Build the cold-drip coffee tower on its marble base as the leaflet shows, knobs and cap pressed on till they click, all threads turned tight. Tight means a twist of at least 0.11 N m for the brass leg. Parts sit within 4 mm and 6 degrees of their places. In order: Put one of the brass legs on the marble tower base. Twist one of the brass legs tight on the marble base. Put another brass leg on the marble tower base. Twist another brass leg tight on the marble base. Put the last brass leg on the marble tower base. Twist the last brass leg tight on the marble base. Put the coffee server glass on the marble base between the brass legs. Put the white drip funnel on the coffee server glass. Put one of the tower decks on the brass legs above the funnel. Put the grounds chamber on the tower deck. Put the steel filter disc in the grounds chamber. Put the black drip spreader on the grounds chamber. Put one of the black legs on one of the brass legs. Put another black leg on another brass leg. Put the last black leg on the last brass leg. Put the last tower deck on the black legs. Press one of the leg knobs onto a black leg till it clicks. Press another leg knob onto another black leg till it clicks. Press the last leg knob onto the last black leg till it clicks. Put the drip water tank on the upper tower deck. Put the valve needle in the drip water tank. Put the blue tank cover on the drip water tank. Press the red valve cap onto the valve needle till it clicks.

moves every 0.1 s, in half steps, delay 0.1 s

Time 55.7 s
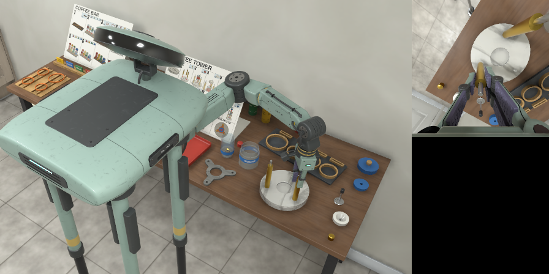C541 R591781509500600500503500600018e537729581

R499502504500614500500e501518503
R499502504500614500500
R499502504500614500500e501518503
R499502504502614501500
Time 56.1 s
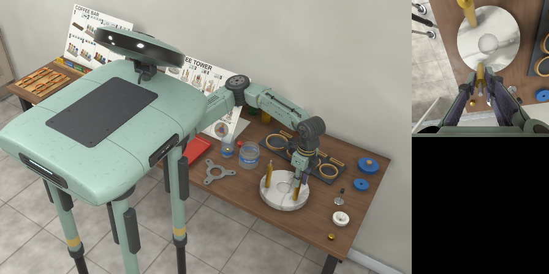C541 R591781509500600499576500565018e538733581

R501502504502616501500e502512501
R501502504502614501500
R501502504500612500500e497492501
R501502504500612500500e496478501
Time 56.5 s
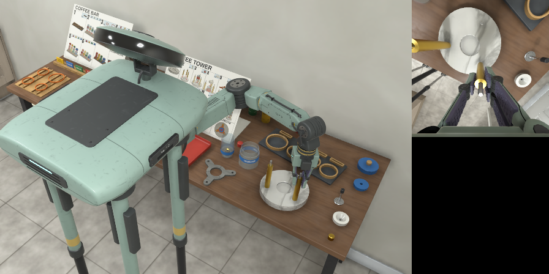C541 R591781509500600499597500475018e538736581

R501502503501614498500
R501502503501614498500e503510499
R501502503501614498500
R501502503501612498500e500502500
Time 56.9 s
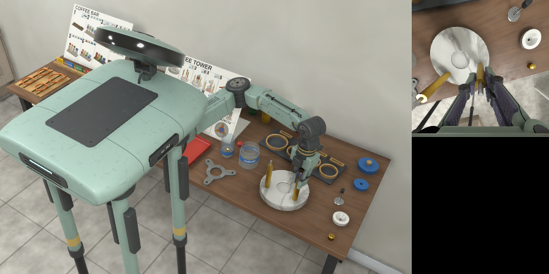C541 R591781509500600499555500417018e538736581

R501502503500616500500e495480503
R501502503500614500500e498484499
R502502501501614498500
R502502501501604498500e503512499
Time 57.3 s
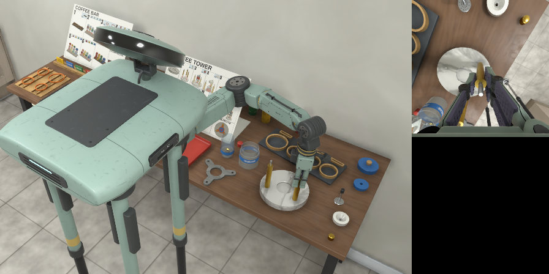C541 R591781509500600499473499404018e538734581

R502502501500564500500
R502502501500524500500
hold
hold
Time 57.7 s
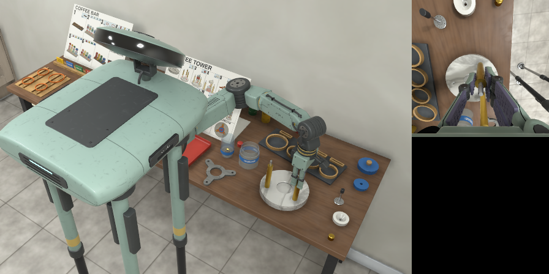C541 R591781509500600499437499422018e538736581

R500500500500500500500
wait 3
R500500500500448500510
R499502502500398500506e498486499
R499502502500380500500
